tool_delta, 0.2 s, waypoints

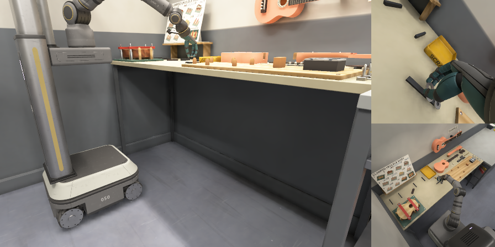R 29 34 1260, 0 100 0, 78 0 62, 14, tips 13 26 104, 20 50 105, 6 53 105. Base. Camera 877, 0 32 95, 100 1 0

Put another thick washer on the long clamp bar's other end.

R502499499500500500486t501510497i499494498m499496498 B500500500
